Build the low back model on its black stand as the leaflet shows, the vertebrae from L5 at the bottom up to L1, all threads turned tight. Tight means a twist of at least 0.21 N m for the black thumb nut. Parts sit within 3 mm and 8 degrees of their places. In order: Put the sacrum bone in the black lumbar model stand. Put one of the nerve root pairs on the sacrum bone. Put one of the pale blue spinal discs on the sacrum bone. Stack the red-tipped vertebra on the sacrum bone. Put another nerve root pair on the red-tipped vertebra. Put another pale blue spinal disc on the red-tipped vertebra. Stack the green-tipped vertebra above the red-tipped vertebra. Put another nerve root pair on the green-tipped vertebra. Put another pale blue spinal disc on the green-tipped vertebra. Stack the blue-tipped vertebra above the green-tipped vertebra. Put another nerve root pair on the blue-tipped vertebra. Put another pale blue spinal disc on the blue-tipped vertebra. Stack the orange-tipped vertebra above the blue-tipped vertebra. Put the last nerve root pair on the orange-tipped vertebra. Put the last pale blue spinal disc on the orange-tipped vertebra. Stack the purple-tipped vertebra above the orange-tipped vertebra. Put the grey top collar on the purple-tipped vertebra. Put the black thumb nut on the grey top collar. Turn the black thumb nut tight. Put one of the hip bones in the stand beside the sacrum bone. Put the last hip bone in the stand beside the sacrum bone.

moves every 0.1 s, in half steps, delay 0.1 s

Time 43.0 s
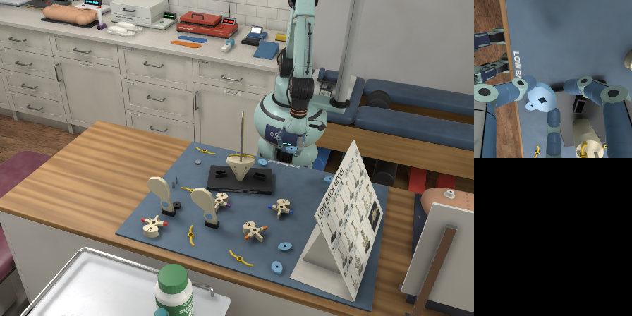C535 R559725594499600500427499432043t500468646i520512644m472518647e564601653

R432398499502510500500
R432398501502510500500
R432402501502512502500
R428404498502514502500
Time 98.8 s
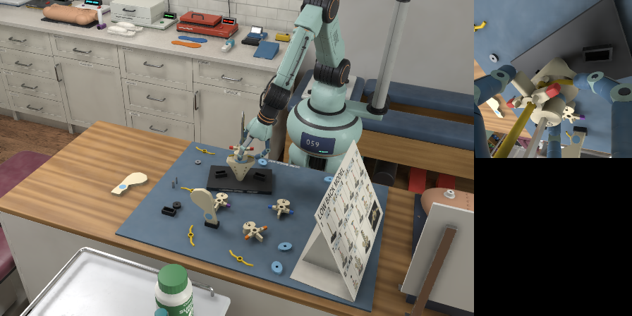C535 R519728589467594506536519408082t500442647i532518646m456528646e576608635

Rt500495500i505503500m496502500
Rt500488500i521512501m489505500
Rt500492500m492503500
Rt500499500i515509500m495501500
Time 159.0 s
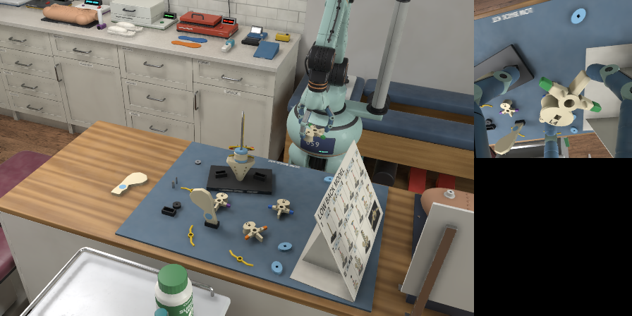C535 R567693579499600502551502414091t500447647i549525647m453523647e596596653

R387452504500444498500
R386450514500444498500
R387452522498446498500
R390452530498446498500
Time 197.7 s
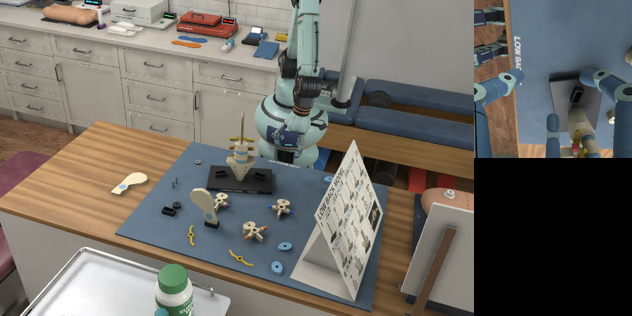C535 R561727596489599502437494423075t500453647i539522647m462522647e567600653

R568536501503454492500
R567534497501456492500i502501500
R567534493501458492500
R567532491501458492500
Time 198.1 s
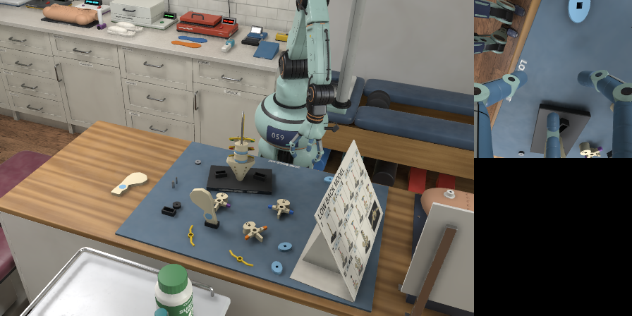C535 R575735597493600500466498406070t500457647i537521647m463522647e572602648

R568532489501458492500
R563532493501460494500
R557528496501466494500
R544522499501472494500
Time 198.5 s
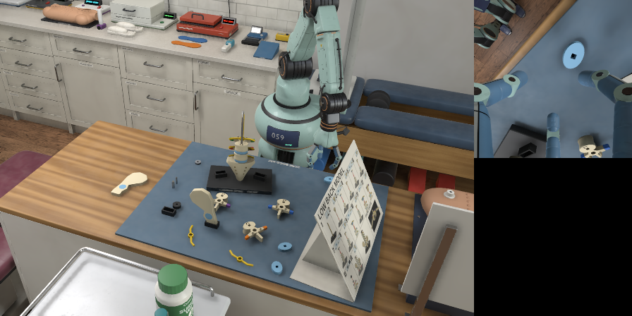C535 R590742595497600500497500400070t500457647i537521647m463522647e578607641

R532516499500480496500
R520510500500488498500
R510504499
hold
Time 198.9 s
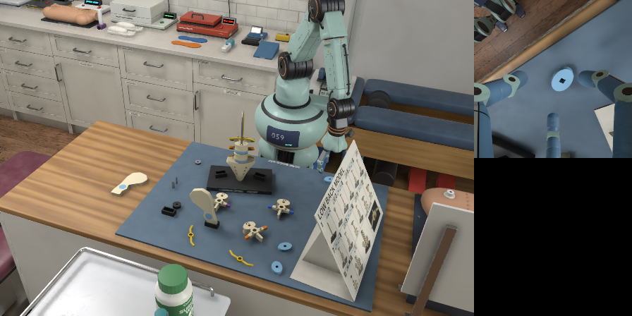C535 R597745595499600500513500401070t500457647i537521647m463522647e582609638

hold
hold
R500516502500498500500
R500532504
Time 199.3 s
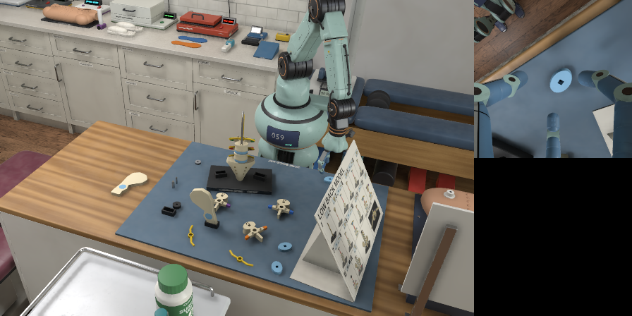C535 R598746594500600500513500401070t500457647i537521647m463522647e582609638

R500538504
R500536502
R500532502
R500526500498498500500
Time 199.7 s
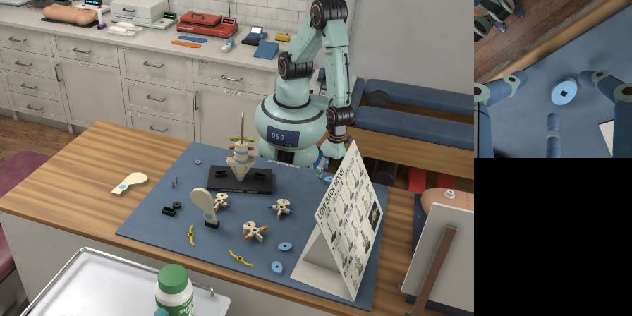C535 R598754595500600500514500401070t500457647i537521647m463522647e584613633

R500514500
hold
hold
Rt500506500i495497500m505497500
Rt500513500i489494500m510494500
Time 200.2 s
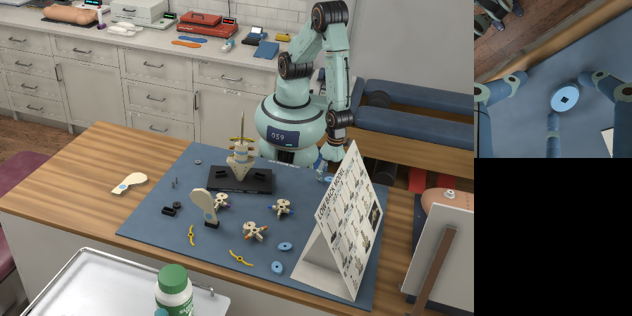C535 R598756595500600500515500401070t500457647i537521647m463522647e584615631

Rt500513500m511493500
Rt500502500i496498500m504497500
Rt500503498i495498498m505497498
Rt500505498i492496497m509496497
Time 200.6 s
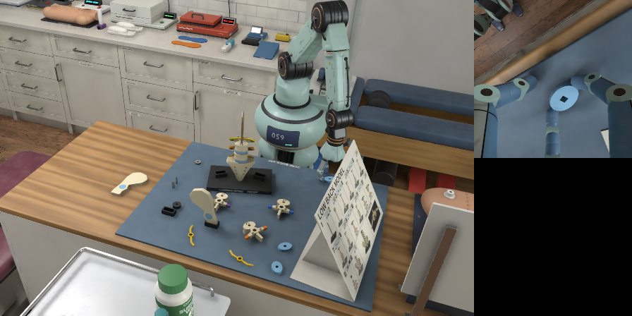C535 R598756595500600500515500401051t500468647i530517647m470516647e584615631

Rt500506498
Ri492497498
hold
hold
hold
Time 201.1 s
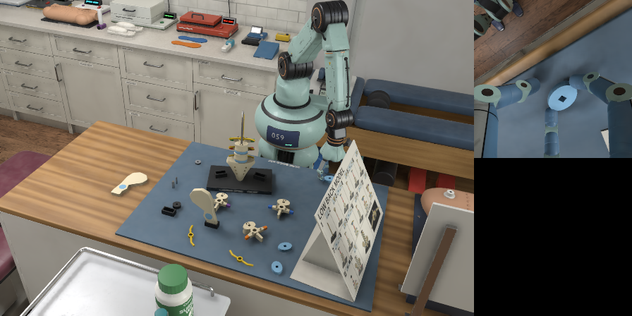C535 R598756595500600500515500401044t500474645i529514646m471514646e584615631

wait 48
R500482500
R498460500500504500500
R487438495500516500500
R473428489500530500500
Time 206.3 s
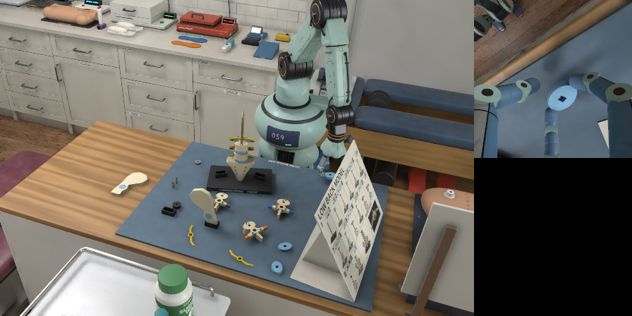C535 R597751595500600500512500401044t500474645i529514646m471514646e583613634

R456428481500550500500
R442432476502568500500
R436436479502576502500
R431434483500578502500
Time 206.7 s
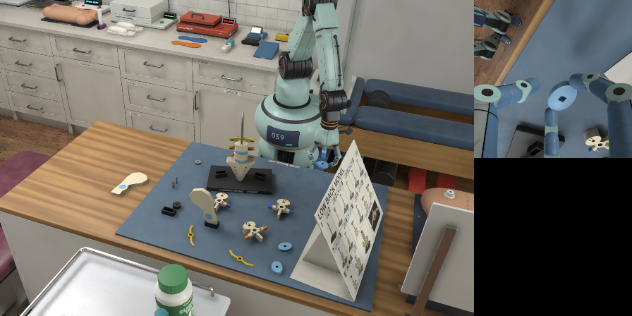C535 R587735591500600500471500404044t500474645i529514646m471513646e576605643

R431432487500576502500
R432432493500576502500
R434434497500576502500
R434434497500576502500
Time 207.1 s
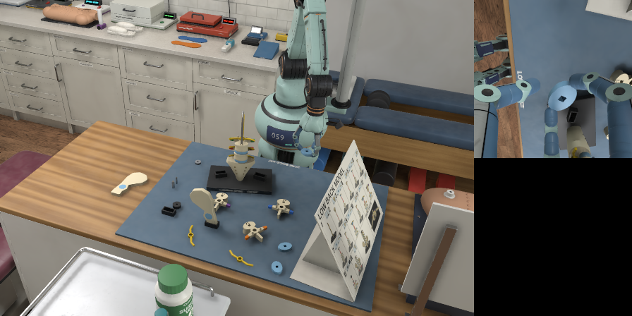C535 R572721589499600500423499436044t500474645i529514646m471513646e569600652

R436436497502576500500
R436436495500578500500
R440440494500576502500
R440442494500576502500
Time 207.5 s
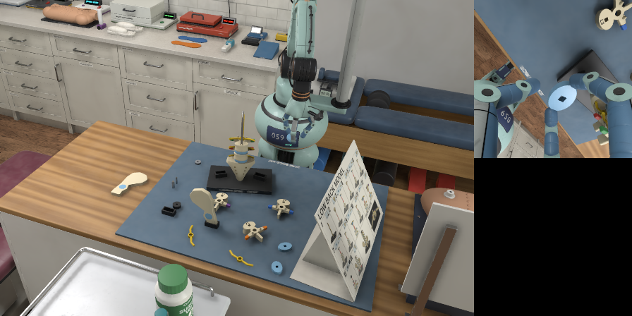C535 R558706588499600500401499489044t500474645i529514646m471513646e565597660

R441446490502576500500
R441444488500576500500
R441446486500576502500
R441448486500576502500
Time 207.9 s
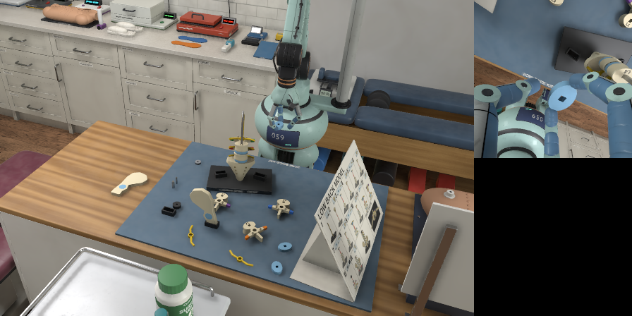C535 R545694586500600500411500545044t500474645i529514646m471513646e562596663

R439450485500576500500
R443452488500572500500
R465470492500544500500
hold
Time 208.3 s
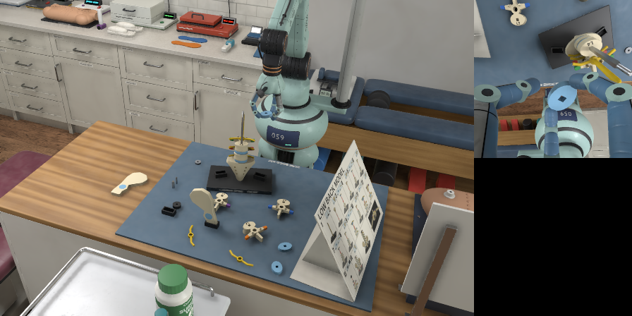C535 R533684583500600500446500584044t500474645i529514646m471513646e559597662

R500500500502502502500
hold
hold
hold
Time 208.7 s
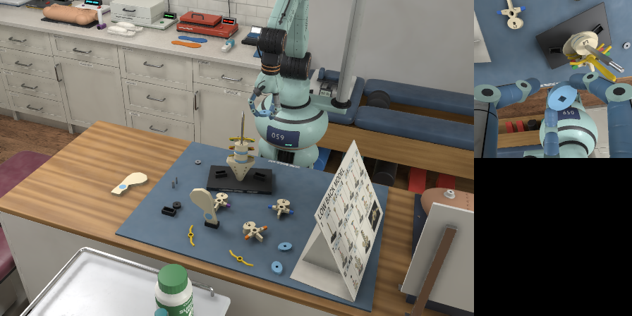C535 R532683583499600501448499586044t500474645i529514646m471513646e559597662

hold
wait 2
R474478497500532500500
R448456494498564498500
R440450498498572498500
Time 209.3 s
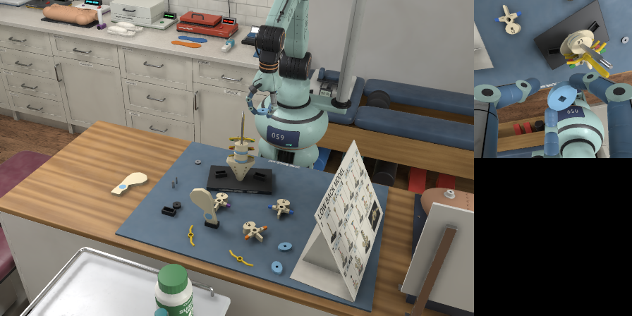C535 R529680582500600501463499593044t500474645i529514646m471513646e558597661

R446458500500566500500
R462488502502548500500
R480516502500528500500
R492518501500512500500
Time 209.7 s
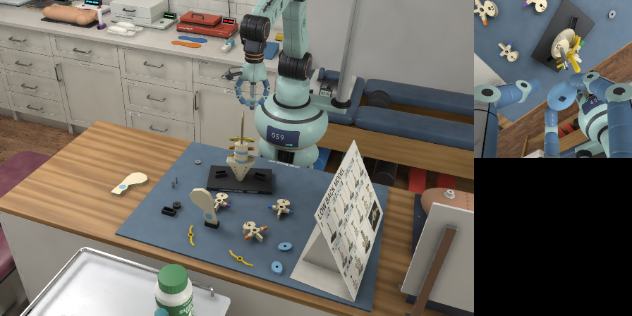C535 R519675583501600500504500600044t500474645i529514646m471513646e555598660

hold
R500500500500500502500
hold
hold
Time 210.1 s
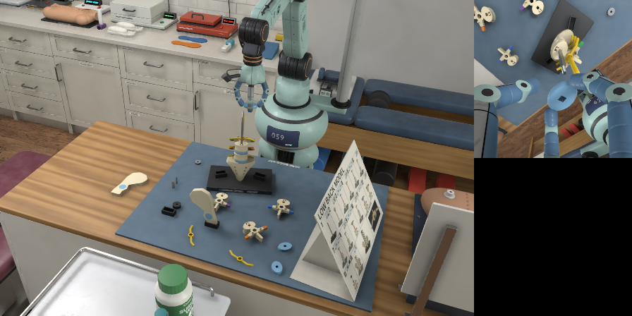C535 R518676583500600500508500600044t500474645i529514646m471513646e555598660

hold
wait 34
R487504495504498500500
R473508491508496501500
R469514489510496499500
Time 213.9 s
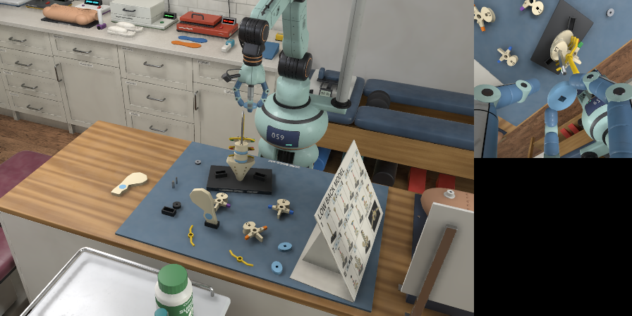C535 R517676582500600501507499600044t500474645i529514646m471513646e554599659

R477516491508496499500
R487516495
R496514500
R500508502500500502500
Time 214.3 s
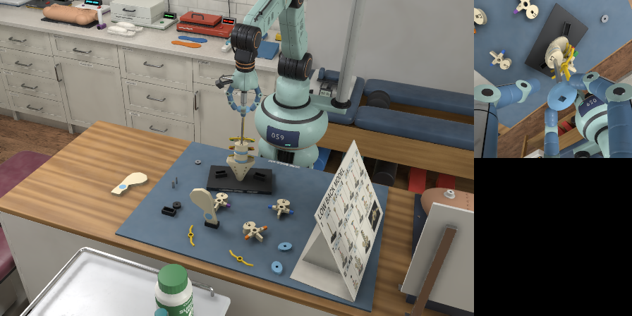C535 R512680581501600507504493600044t500474645i529514646m471513646e550602653

hold
hold
hold
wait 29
R500518498
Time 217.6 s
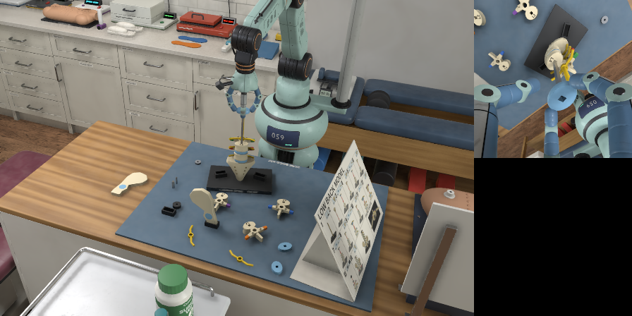C535 R512681581500600507504493600044t500474645i529514646m471513646e551602653

R500534498t500499500i493499498m506499498
R500542500i494499499m506500499
R500540500504500500500t500498501i495500499m505500499
R500532496528500497500m505501499
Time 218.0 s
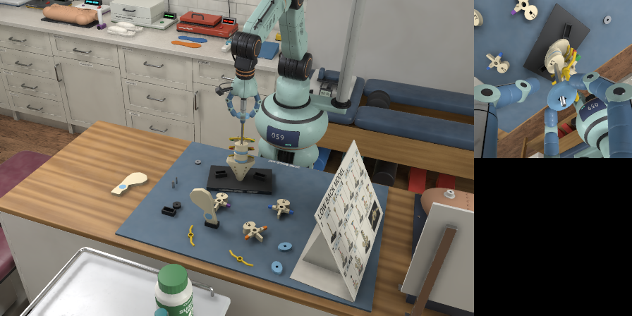C535 R512686581500600507504493600045t500473645i529514646m471513646e550602652

R499520492553500496500i496500499m504501499
R499512492553502496500t500499500
R500506496536502498500
R502502502520500498500
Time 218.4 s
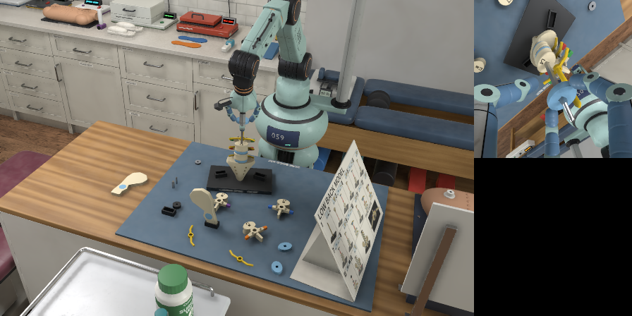C535 R512691580503594535504465594047t500472646i529515646m471515646e545613636

hold
R500500500
hold
hold
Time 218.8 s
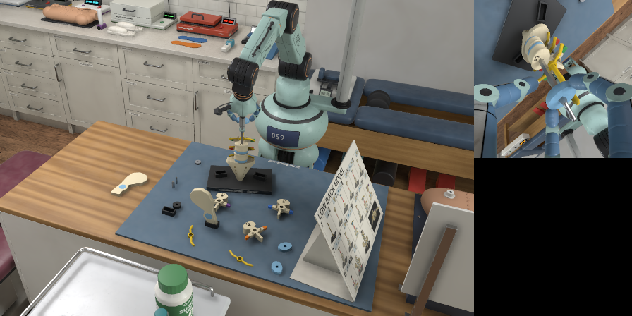C535 R512691581503590543504457590046t500471645i529514646m472515646e544617632

hold
hold
hold
hold
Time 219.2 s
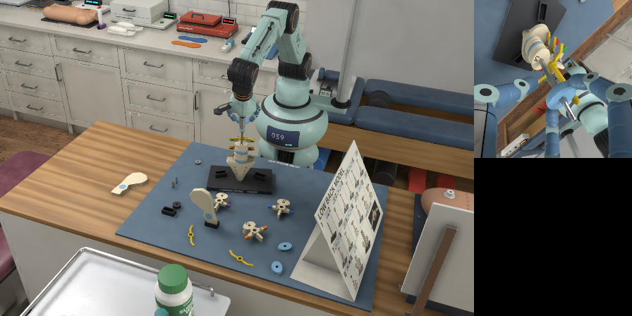C535 R512691581503590543504457590047t500471645i529514646m471515646e544617632

hold
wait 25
R500504500
R500522500500496500500
R500542500500492500500
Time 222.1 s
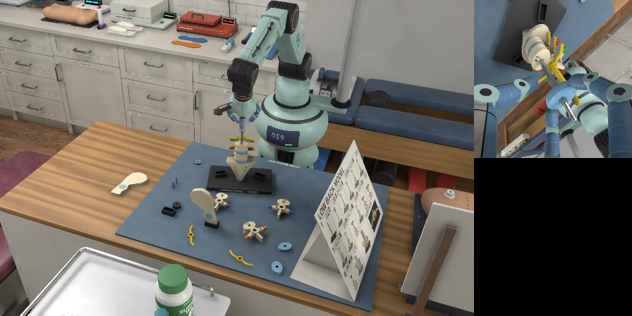C535 R512692581503590543504457590047t500471645i529514646m471515646e544617632

R502558500500488500500
R502566500500486500500
R502566500500488500500
R502558500500490500500
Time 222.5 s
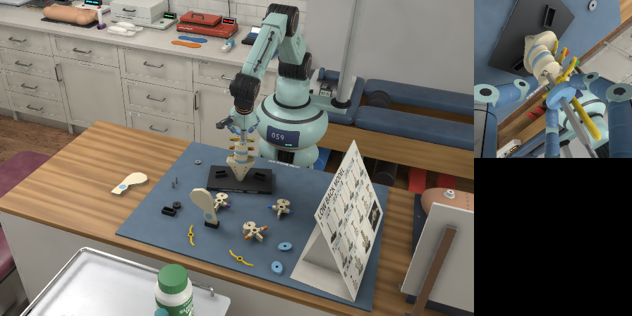C535 R512705581500590543495457590047t500471645i529514646m471515646e544619630

R500544500
R500530500
R500514500498498502500
Rt500499500m503500499
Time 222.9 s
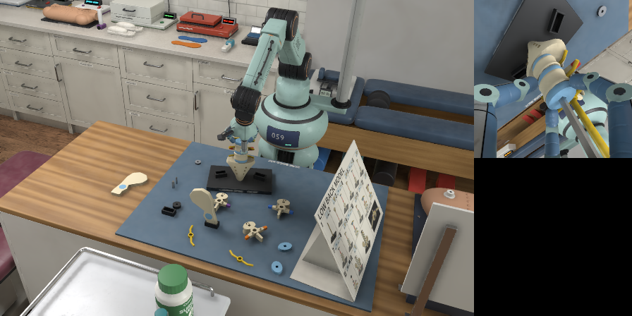C535 R513714581498590543492457590047t500471645i529515646m471515646e544622627

Rt500497501i499501500m501501500
Rt500493501i503504500m497503500
Rt500491501i505505501m495505501
Ri505505501m495505501
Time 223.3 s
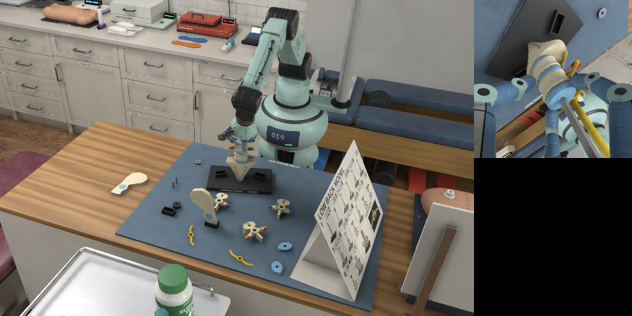C535 R513714581497590543492457590053t500466646i530517646m470516646e544622628

Rt500496500i503502500
Rm498501500
hold
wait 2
R500478498500500498500
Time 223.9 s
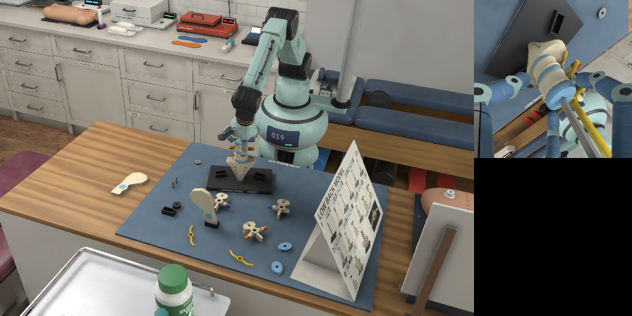C535 R513714581497590543492457590063t500461647i534520646m465520647e544622628

R504456496498498496500
R519456490494488485500
R534472480489476471500t500494500i506503500m495503500
R548500467482464460500t500482500i516509500m485509500
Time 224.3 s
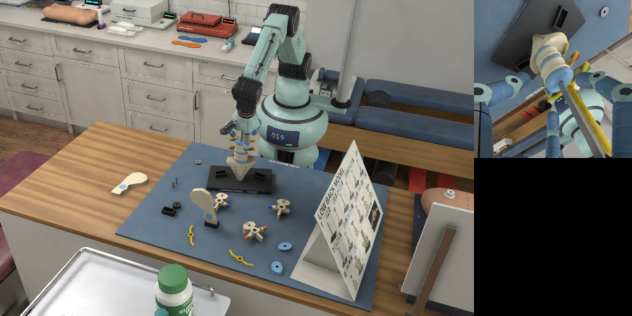C535 R516706579502592540483461591064t500460647i534520646m465520647e545619630

R555526458475458453500t500475500i522512500m479512500
R557544454471458455500i517510500
R556556450467458456500
R556564448460460457500
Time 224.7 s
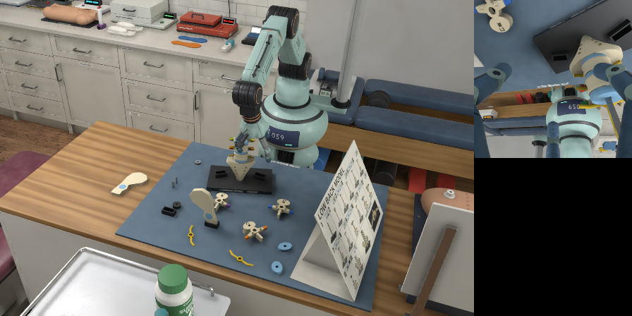C535 R528712569522594526447489584111t500436647i555531647m445532647e544621628

R554566447456462461500
R550570445451464467500
R546574443449466470500
R538574444446470478500
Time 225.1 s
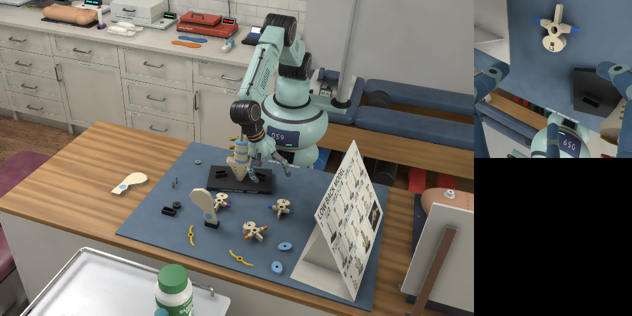C535 R540726557542590505428530562115t500435647i556533647m444532647e542626624

R530572447445474484500
R519560458455480491500
R509544471466488498500
R503524486482496500500
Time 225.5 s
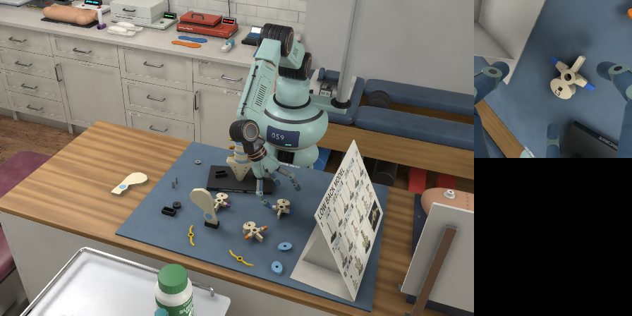C535 R546740546552584484423554533115t500434647i556533647m444532647e540633619

hold
R500502500498500500500
hold
hold
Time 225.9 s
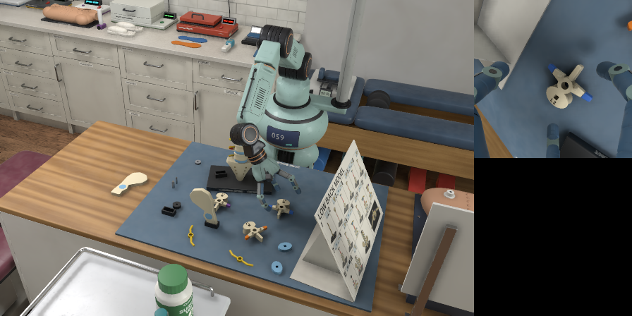C535 R546742545552583480422556529115t500434647i556533647m444532647e539634619

R508514497
R517528494
R521534494
R521532494
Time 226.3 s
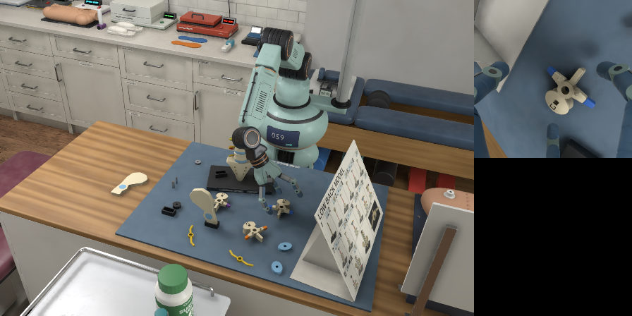C535 R548746544552583480422556529115t500434647i556533647m444532647e540636618

R519528494
R515522496
R508512497
hold
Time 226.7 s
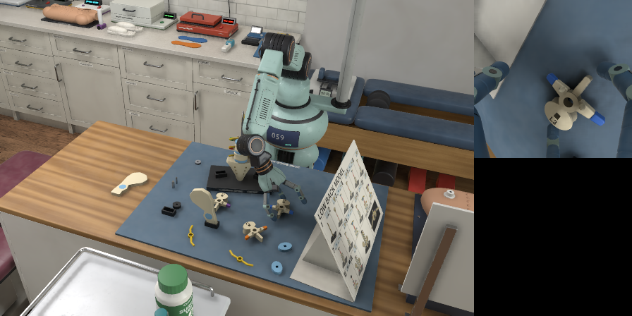C535 R552751543552583480422556529115t500434647i556533647m444532647e541639615

hold
Rt500509500i495497500m504497500
Rt500515500i490494500m510494500
Ri489494500
Rt500506500i491495500m510495500
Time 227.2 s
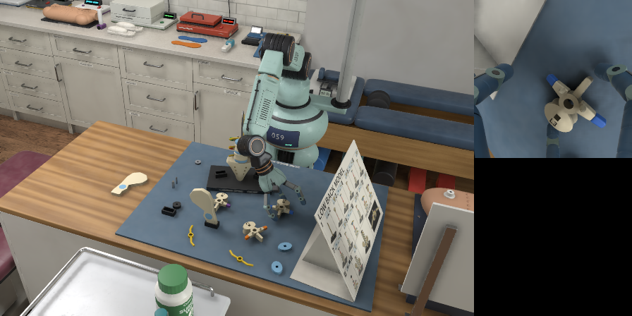C535 R552751543552583480422556529103t500443647i552530647m448530647e541640615

Rt500502500i500501500m498502500
Rt500502500i501501500m498502500
Rt500494500i495498500m505498500
Rt500497501i490494500m511494500
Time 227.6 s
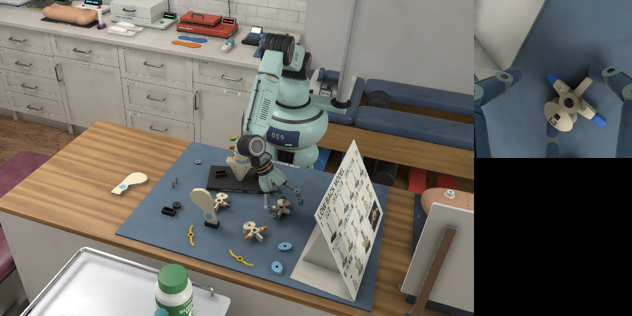C535 R552751543552583480422556529095t500449647i549528647m449529647e541640615

Rt500499500i489494499
Ri490496500m510495500
hold
hold
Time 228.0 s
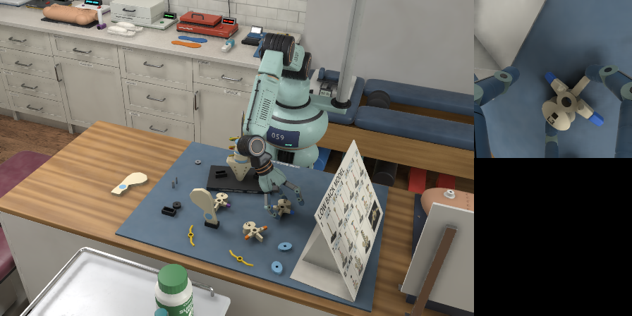C535 R552751543552583480422556529092t500447647i547524646m451525647e541640615

hold
hold
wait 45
R500480500
R500456502500496500500
